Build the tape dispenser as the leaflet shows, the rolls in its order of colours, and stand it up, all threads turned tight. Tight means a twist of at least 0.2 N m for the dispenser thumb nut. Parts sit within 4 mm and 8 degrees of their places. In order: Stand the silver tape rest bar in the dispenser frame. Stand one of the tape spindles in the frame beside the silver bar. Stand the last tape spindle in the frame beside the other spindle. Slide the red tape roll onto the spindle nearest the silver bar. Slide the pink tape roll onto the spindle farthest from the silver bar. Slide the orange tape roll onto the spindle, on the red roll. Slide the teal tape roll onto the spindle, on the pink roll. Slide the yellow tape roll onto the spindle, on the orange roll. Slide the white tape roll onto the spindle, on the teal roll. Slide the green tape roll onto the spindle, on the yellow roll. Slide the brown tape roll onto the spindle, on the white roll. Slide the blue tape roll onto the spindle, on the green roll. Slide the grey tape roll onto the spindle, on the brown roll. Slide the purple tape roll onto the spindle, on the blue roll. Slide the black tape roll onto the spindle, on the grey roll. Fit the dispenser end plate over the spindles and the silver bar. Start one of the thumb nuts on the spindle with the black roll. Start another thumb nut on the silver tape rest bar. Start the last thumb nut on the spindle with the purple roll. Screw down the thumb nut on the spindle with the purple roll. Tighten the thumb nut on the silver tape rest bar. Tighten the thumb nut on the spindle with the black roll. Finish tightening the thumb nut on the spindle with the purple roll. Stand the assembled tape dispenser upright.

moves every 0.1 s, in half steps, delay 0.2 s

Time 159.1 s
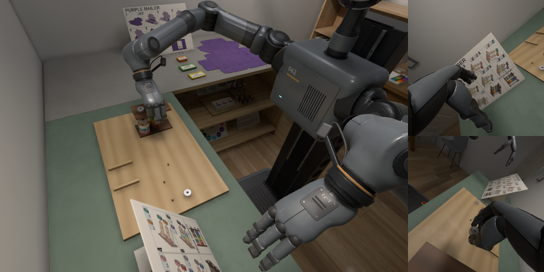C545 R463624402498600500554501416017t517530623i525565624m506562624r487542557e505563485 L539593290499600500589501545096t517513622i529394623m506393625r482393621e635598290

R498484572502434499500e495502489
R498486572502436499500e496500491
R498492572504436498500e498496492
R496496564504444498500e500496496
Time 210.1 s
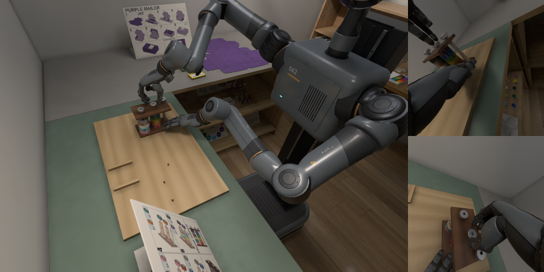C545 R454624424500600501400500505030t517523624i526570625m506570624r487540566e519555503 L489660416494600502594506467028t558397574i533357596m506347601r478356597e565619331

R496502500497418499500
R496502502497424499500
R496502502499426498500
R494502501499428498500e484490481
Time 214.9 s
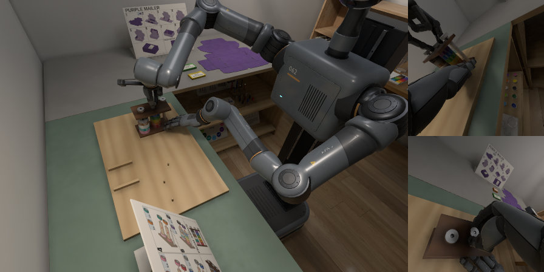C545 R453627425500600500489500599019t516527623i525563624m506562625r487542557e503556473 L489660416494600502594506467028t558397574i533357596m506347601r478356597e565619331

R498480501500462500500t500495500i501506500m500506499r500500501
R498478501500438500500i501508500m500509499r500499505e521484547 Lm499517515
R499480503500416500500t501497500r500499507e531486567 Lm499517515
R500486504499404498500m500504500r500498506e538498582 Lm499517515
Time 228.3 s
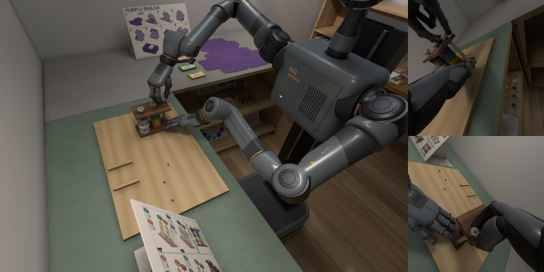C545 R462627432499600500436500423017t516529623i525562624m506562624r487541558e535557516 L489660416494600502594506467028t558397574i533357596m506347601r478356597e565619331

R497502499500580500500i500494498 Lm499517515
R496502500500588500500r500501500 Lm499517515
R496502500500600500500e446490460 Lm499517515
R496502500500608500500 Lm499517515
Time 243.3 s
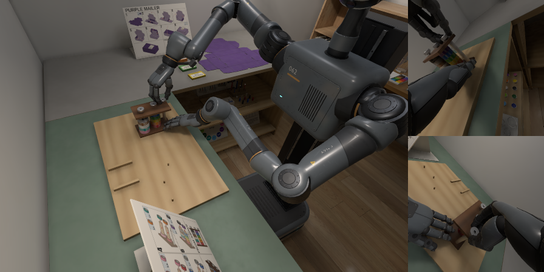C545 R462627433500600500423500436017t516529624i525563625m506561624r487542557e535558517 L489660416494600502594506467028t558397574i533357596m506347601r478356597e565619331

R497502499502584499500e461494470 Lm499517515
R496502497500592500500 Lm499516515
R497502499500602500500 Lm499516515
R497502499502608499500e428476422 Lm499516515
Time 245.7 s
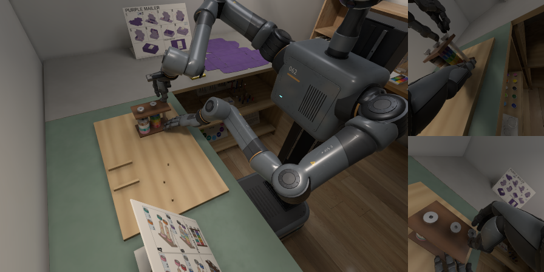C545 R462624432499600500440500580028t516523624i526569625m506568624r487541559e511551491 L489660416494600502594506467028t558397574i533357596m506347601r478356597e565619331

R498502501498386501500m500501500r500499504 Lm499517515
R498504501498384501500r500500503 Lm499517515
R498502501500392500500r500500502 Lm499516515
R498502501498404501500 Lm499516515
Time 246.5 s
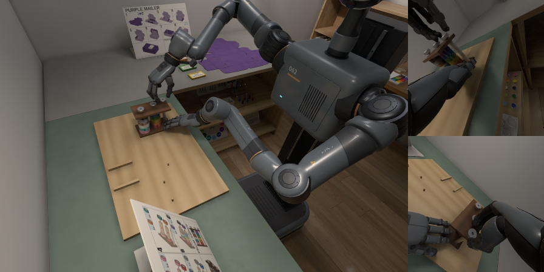C545 R462624432500600501422500438030t517523624i526570625m506570624r487540567e535557517 L489660416494600502594506467028t558397574i533357596m506347601r478356597e565619331

R496502500499426498500 Lm499517515
R497502499499424498500 Lm499517515
R497502499499420498500e456482461 Lm499517515
R497502499501408497500 Lm499517515
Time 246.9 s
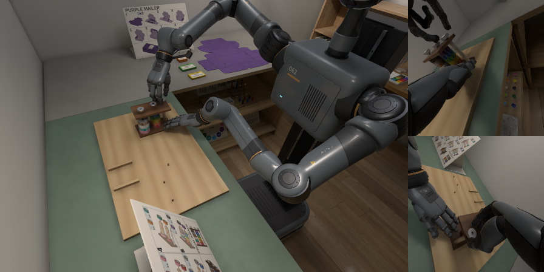C545 R462624433499600501467501405030t517523624i526570625m506570624r487540567e533556515 L489660416494600502594506467028t558397574i533357596m506347601r478356597e565619331

R497498499502396499500 Lm499516515
R499502498501390497500 Lm499516515
R497502499501386497500e430508417 Lm499516515
R498502501501384497500 Lm499517516
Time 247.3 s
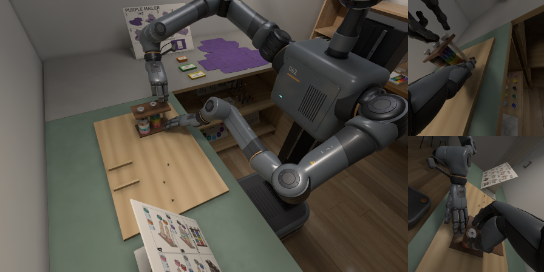C545 R462624433498600501538502408030t517523624i526570625m506570624r487540567e521554505 L489660416494600502594506467028t558397574i533357596m506347601r478356597e565619331

R498502501503384496500e446512413 Lm499517516
R498504501504384498500 Lm499517516
R497506499503388501500e470506435 Lm499517516
R498516501504418498500 Lm499517515
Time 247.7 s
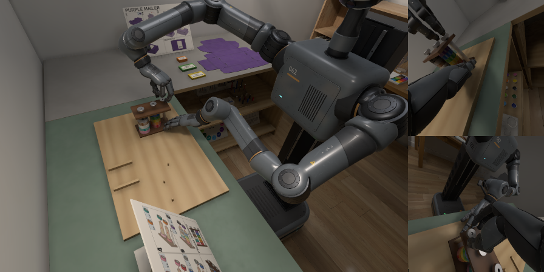C545 R462624433499600500595501470030t517523624i526570625m506570624r487540567e508556487 L489660416494600502594506467028t558397574i533357596m506347601r478356597e565619331

R498524501504450498500 Lm499516515
R496520502502476499500 Lm499516515
Lm499517515
Lm499517515
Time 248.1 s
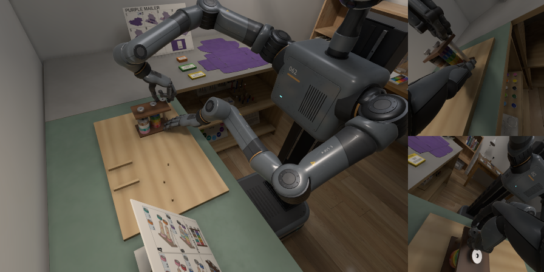C545 R462627433500600500597500524030t517523624i526570625m506570624r487540567e503558478 L489660416494600502594506467028t558397574i533357596m506347601r478356597e565619331

Lm499517515
Rt500503500i500497500m500498500 Lm499517515
R498502501502502499500t500506500i499494500m500495500 Lm499517515
R498504501500504500500i499494500 Lm499516515
R497504499500506500500t500505500i499494500m500495500 Lm499516515
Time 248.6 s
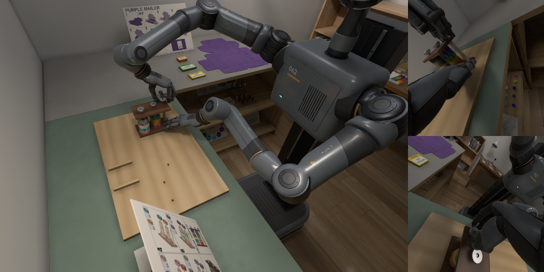C545 R462627433499600500597501524029t517524624i526570625m506570624r487540567e503558477 L489660416494600502594506467028t558397574i533357596m506347601r478356597e565619331

R498504501500510500500t500501500i499494500m500495500 Lm499516515
R498504501500522500500i500499499m500495500 Lm499517515
R497504499500536500500t500500499m500495500 Lm499517515
R496504500499564498500t501503499i500498499m500499500e510496524 Lm499517515
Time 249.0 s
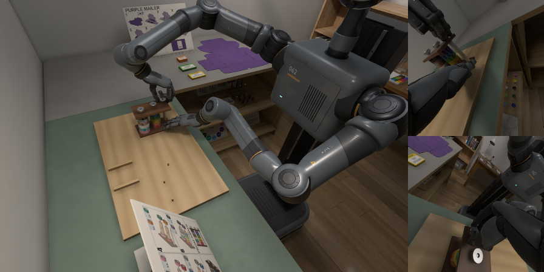C545 R462627433499600501598501519020t516527624i525564626m506564625r487540567e503558478 L489660416494600502594506467028t558397574i533357596m506347601r478356597e565619331

R496504502499590498500t502514497i499490498m500496498r500500499 Lm499517515
R496504502500602500500t504526492i499485496m500491495r500500497e529490559 Lm499517515
R496504502499604498500t505534487i498481494m500486493 Lm499517516
R497504499497606499500i498480493m500486493r500500497 Lm499517516
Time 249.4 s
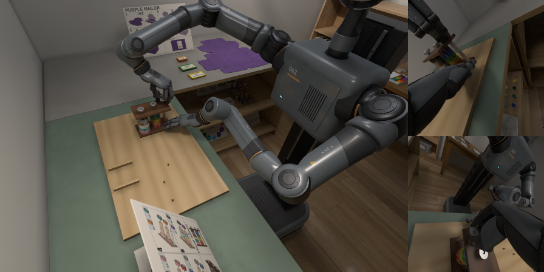C545 R462628433499600501596501473018t516527624i525563625m506561625r487540567e506557484 L489660416494600502594506467028t558397574i533357596m506347601r478356597e565619331

R495502498500492500500t509532487m500484492r500500497e496500493 Lm499517516
Rt513532487i499483493r500500497 Lm499517516
Rm500482491r500500497 Lm499517516
Lm499517516
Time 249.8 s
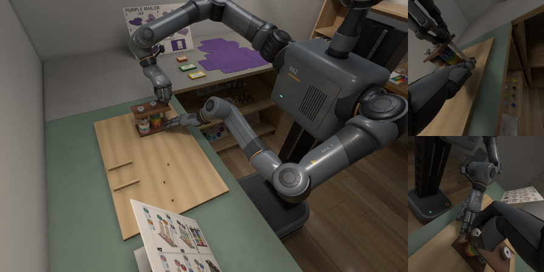C545 R463628435499600502575501434016t511530623i525560625m506563625r487540563e511556493 L490660417494600501594506467028t558397574i533357596m506347601r478356597e565619331

Rm500483492r500501497 Lm499517515
Lm499517515
R494504492499512503500 Lm499517515
R490504489497524504500t506531488r500501498 Lm499517515
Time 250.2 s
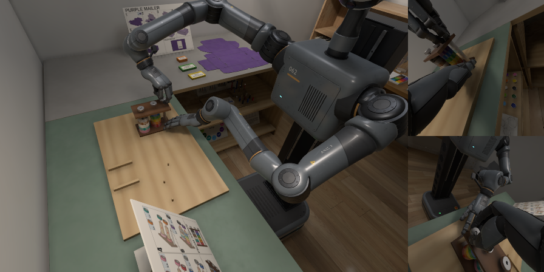C545 R463628434500600502581501442015t516530623i525561625m506563624r487541559e509556490 L489660417494600501594506467028t558397574i533357596m506347601r478356597e565619331

R489504487495530503500 Lm499517515
R488504486496532504500 Lm499517515
R486504485497534504500 Lm499517515
R485504487497534504500t508532487m500483493r500501500 Lm499517516
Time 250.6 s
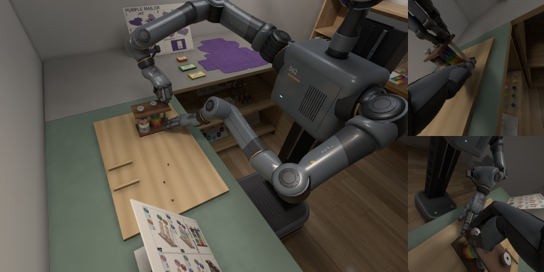C545 R463628434501600502573501432016t513529623i525561625m506563625r487542557e511556493 L490660416494600501594506467028t558397574i533357596m506347601r478356597e565619331

R486504489497526504500 Lm499517516
L502522499m499517516
Lm499518516
Lm499518516
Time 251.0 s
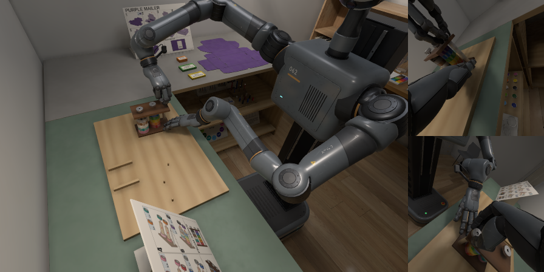C545 R463628433501600502558501419016t509530623i525559625m506564624r486543556e514556497 L489660416495600501595506468028t558397574i533357596m506347601r478356597e565619331

Lm499518516
Lm499517516
R494504496500500500500 Lm499517516
Lm499517516
R494504496500502500500 L503522496m499518516
Lm499517515
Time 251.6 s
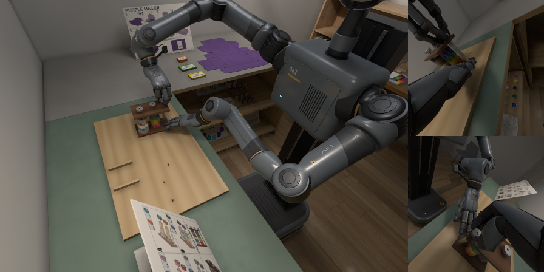C545 R463628433501600501558500419015t509530623i525559625m506564624r486543556e514556497 L489660416494600501595506468028t558397574i533357596m506347601r478356597e565620331

R496502500500500500500 Lm499517515
Lm499518515
Lm499518516
Lm499518516
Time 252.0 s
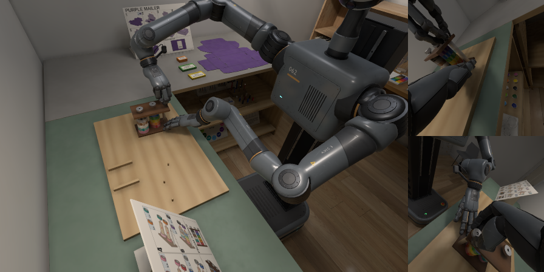C545 R463628433502600502559500419015t509530623i525559625m506564624r486543556e514556497 L489660416494600502595506468028t558397574i533357596m506347601r478356597e565620331

Lm499518516
R495502498t506518495i499491497m500490497 Lm499518516
R488502495498506505500t501502500i500499500m500499500 Lm499518516
R486502494496508506500t500499500i500501500m500501500 Lm499518516
R486502494t501498500i500501500m500501500 Lm499518517
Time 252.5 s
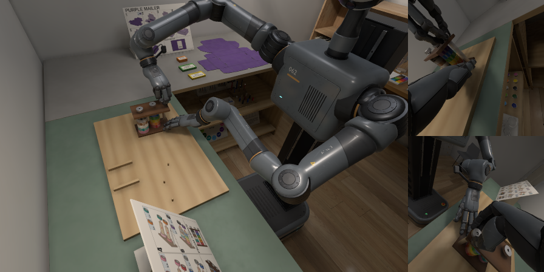C545 R463628433502600502559501419016t508529623i525560625m506564624r486543556e514556497 L489660416494600502594506468028t558397574i533357596m506347601r478356597e565620331

R487504491t501498500i500502500m500501500 Lm499518517
Rt500497500i500503500m500501500 L503522496m499518517
R487502491t503494500i501512499m500507500r500499503 Lm499518516
Rt505494500i501515499m500510500r500498506 L501522497m499518516
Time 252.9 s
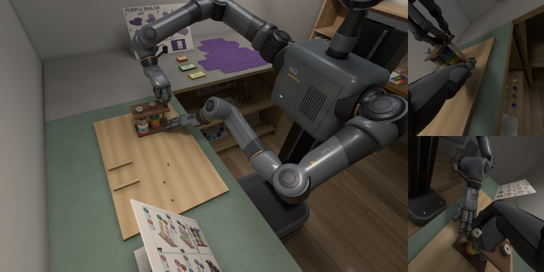C545 R463628433500600501557501418020t509527623i525561625m506567624r486543556e515556498 L489660416494600501595506468028t558397574i533357596m506347601r478356597e565620331

Rt506496500i501515499m500511500r500497507 Lm499518516
Rt505499500i500504500m500502500r500499506 Lm499518516
Rt503500501i500498501m500498501r500500504 Lm499518516
R498498505m500496501r500500503 L502522499m499518516
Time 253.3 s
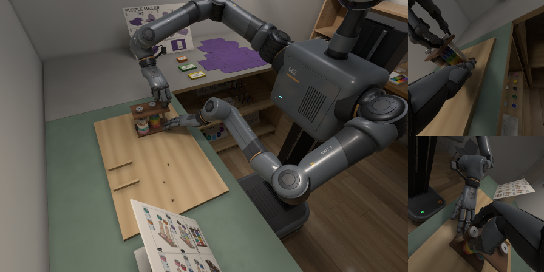C545 R461628431499600501556501417039t514521623i526576624m506577624r487540563e514556497 L489660416494600502594506468028t558397574i533357596m506347602r478356597e565620331

R497492504m500497500 Lm499518516
R497484499t501500500 L504522498m499517515
R497480499 Lm499517515
R498478501500500500500 Lm499517515
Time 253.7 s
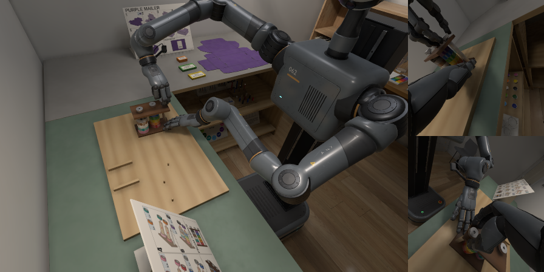C545 R462626432499600500556501417035t516521624i526573625m506573625r487540566e515556498 L489660416494600502594507468028t558397574i533357596m506347602r478356597e565620331

R496480502 Lm499517515
R496486500 Lm499517515
R496494500 Lm499517515
Lm499517515
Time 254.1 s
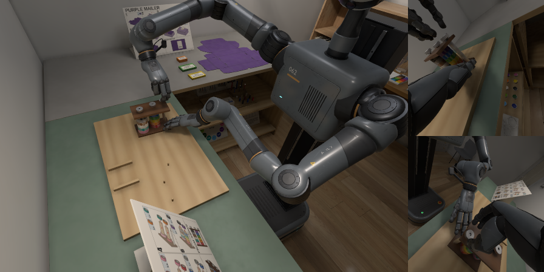C545 R462621432499600500556501417035t517521624i526572625m506573625r487540567e515555499 L489660416494600502594506468028t558397574i533357596m506347602r478356597e565620331

R498502501 Lm499517515
Lm499517515
Lm499517515
R497502499 Lm499517515
Lm499517515
Lm499517515
R496504502 Lm499517515
R496510502 Lm499517515
R498512501 L503520496m499516515
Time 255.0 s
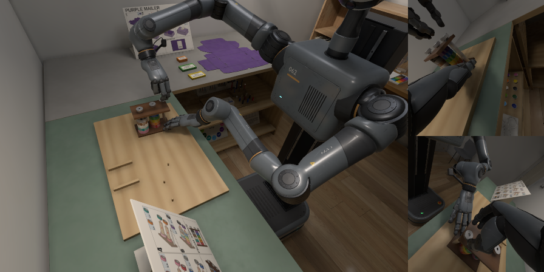C545 R462621432499600501556501417035t517521624i526572625m506573625r487540567e516555499 L489660416494600502595506468028t558397574i533357596m506347601r478356597e565620331

Lm499516515
Lm499516515
Lm499517516
R496502500 Lm499517516
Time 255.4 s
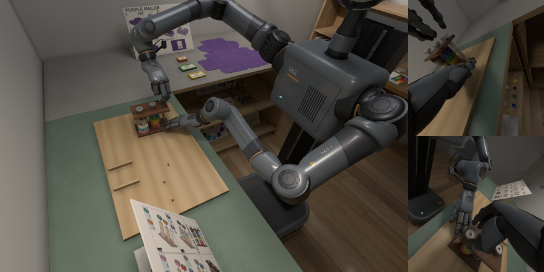C545 R462622432499600501556501417035t517521624i526572625m506573625r487540567e515555499 L489660416494600502594506468028t558397574i533357596m506347601r478356597e565620331

R496508500t500501500i500499500 Lm499517516
R497520499t500506499i500496499m500497499r500500499 Lm499517515
R497528499499500498500t500502500i500498500m500498500r500500501 Lm499517515
R497528499t500504500i500497500m500498500r500501500 Lm499517515
R496520500t501511498i500494499m500495499r500500498 L504522498m499516515
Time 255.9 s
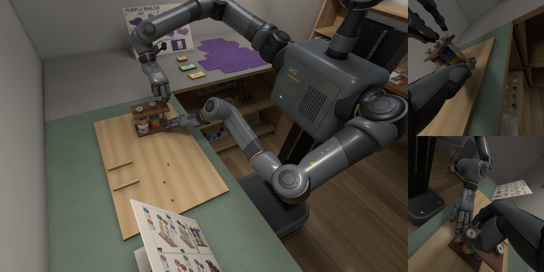C545 R462625432499600500556501417030t517524623i526570624m506571624r487540566e515556498 L489660416494600502594506468028t558397574i533357596m506347602r478356597e565620331

R498510501t500501500i500499500m500499500r500500499 Lm499516515
R498504501t500497500r500500501 Lm499516515
Ri500503501 Lm499517515
Rr500500501 Lm499517515
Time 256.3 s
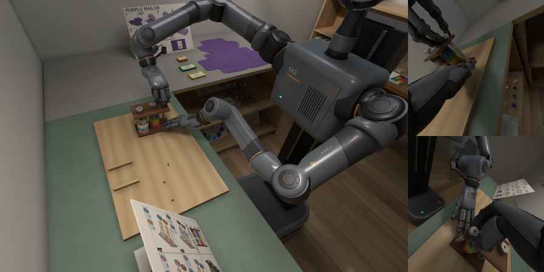C545 R461628432499600500556500417024t517527623i525567624m506568624r487540565e514557498 L489660416494600502594506468028t558397574i533357596m506347601r478356597e565620331

Rt500504500i500496500m500496500 Lm499517515
R498502501500502500500i500495500 Lm499517515
R498502501500506500500i499494500m500495500 Lm499517515
R497502499500508500500t500499500i499494500m500495500 Lm499517515
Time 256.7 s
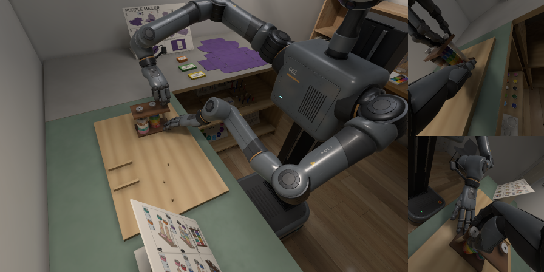C545 R462628432500600500556500417025t517526623i525567625m506567624r487540567e514557498 L489660416494600502594506468028t558397574i533357596m506347601r478356597e565620331

R497504499500512500500i499494500 Lm499517515
R496504500500520500500i500500499m500495500e512492510 Lm499517516
R496504502500526500500m500495500 Lm499517516
R495504503500532500500t500502500i500497499m500500499 Lm499517516
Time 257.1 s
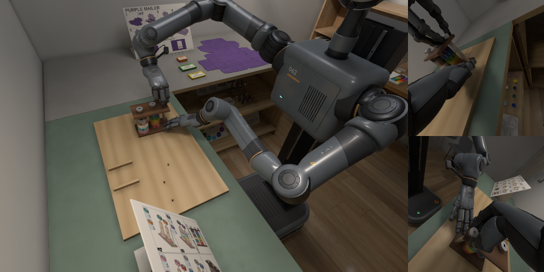C545 R462628431499600500549500413021t516524624i525562625m506562624r487540567e515557499 L489660416494600502594506468028t558397574i533357596m506347601r478356597e565620331

R496502502500536500500t501512498i499491499m500496498r500500499 Lm499517516
R496502502500538500500t502524493i499485496m500491495r500500497 Lm499517516
R495502503500536500500t504532488i498481493m500486493 L502520499m499517516
R495504503500534500500r500500497 Lm499517516
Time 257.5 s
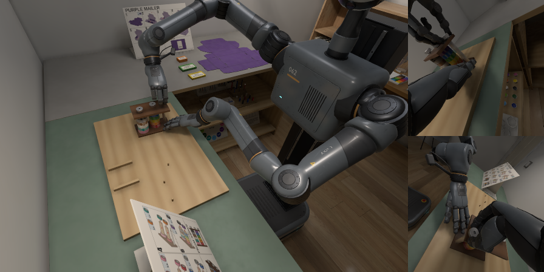C545 R462628432499600500526501403018t516526623i525562625m506560624r487540566e519555503 L489660416494600502594506468028t558397574i533357596m506347601r478356597e565620331

R496504500500526500500t507532488i498481493m500486494r500500497 Lm499517516
R496502500500514500500r500500497 Lm499517516
R495502503t510533487m500487494r500500497 Lm499517515
Rr500500497 Lm499517515
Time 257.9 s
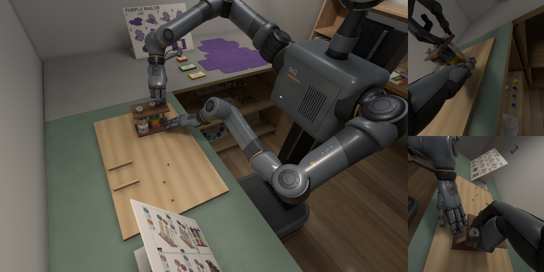C545 R462628431500600501505501400016t512527623i525560625m506559624r487541562e524555508 L489660416494600502594506468028t558397574i533357596m506347601r478356597e565620331

Lm499517515
Ri498480492r500501497 Lm499517515
Lm499517515
R496504502500508500500 Lm499517515
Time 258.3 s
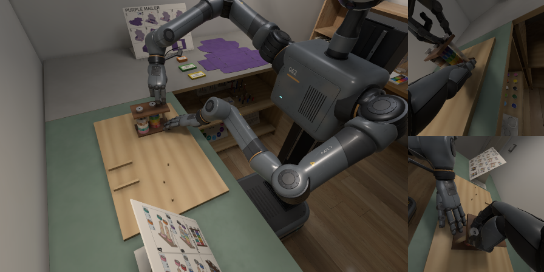C545 R462627432500600500503500400015t516528623i525561625m506559624r487541559e524555508 L489660416494600502594506468028t558397574i533357596m506347602r478356597e565620331

R496504502500526500500t506531488r500501499 Lm499517515
R496504500500544500500 Lm499516515
R496504500500554500500 Lm499516515
R496504502500556500500 Lm499516515
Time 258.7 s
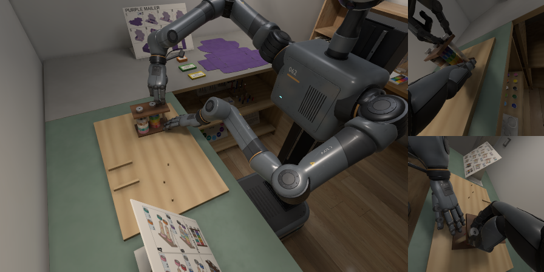C545 R462627432500600500490500400015t516528623i525561625m506558624r487542557e526556510 L489660416494600502594506468028t558397574i533357596m506347602r478356597e565620331

R496504502500556500500 L503520496m499517515
R496506502502556499500 Lm499517515
R496506500502560499500 Lm499517515
R497504499500554500500 Lm499517515
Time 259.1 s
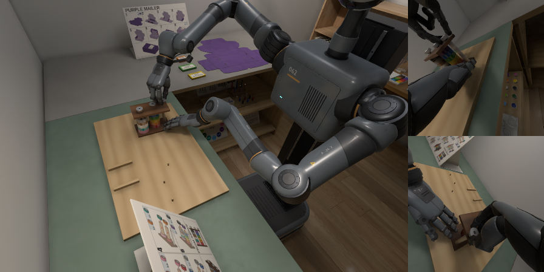C545 R461627432499600500451500413015t516528623i525561625m506558624r486542557e532557515 L489660416494600502594506468028t558397574i533357596m506347601r478356597e565620331

R497504499500538500500 Lm499517515
R497504499502526499500 Lm499517515
R497504499502524499500 Lm499516515
R497504499500522500500 Lm499516515
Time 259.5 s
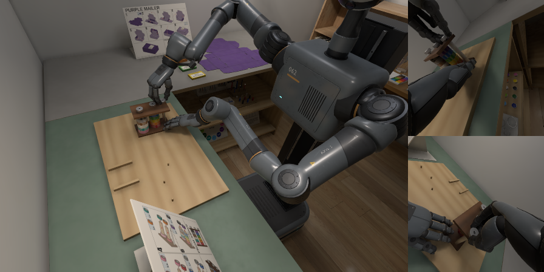C545 R461627431499600500424499435015t516528623i525560625m506558624r486542557e535558517 L489660416494600502594506468028t558397574i533357596m506347601r478356597e565620331

R497504499500522500500 Lm499516515
R497504499502532499500 Lm499517515
R497504499501548497500 Lm499517516
R497504499501562497500 Lm499517516
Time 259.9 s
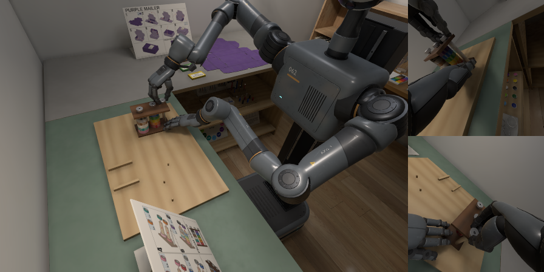C545 R461627431499600500414499449015t516528623i525560625m506558624r486542557e534558516 L489660416494600502594506468028t558397574i533357596m506347601r478356597e565620331

R497504499502568499500e464492473 Lm499517515
R497504499502568499500 Lm499517515
R497504499502566499500t508532488m500488495r500501500 Lm499517515
R497504499502566499500e455484453 Lm499516515
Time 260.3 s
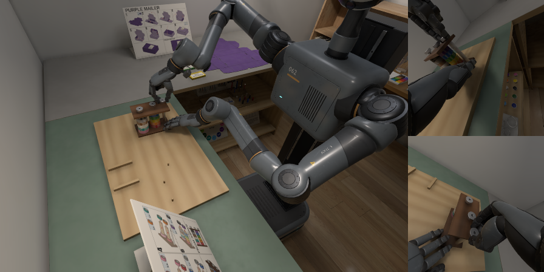C545 R461627432499600500400499493015t515528623i525560625m506558624r486542557e529558513 L489660416494600502594506468028t558397574i533357596m506347602r478356597e565620331

R497504499502568499500 Lm499516515
R496504497501568497500 Lm499516515
R496504497501568497500 Lm499516515
R496504497501568497500 Lm499517515
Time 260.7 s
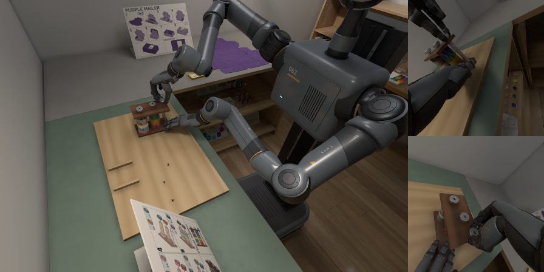C545 R461627432499600500410499543015t516528623i525560625m506558624r486543557e520555504 L489660416494600502594506468028t558397574i533357596m506347601r478356597e565619331

R496504497501568497500 Lm499517515
R496504497501566497500e469490442 Lm499517515
R496504497501566497500 Lm499516515
R496504497501568497500 Lm499516515
